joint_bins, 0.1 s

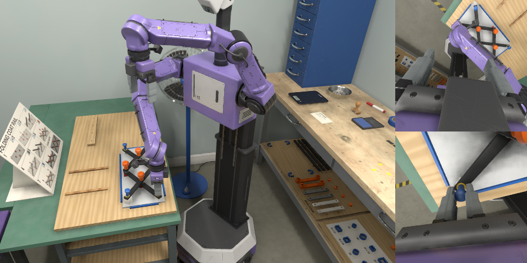R joints 101 -10 49 71 101 65 88, 482 74 69, 1 0 -100, -62 -78 -1, 20. L joints 152 -2 32 57 29 -121 69, 516 73 530, 0 0 -100, 0 -100 0, 94. Torso joints 823. Base. Camera 1050 885 1001, -59 -60 -54, -72 69 2

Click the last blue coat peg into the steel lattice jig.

129 129 129 129 128 129 128 0 128 128 128 128 128 128 128 255 128 128 128 128
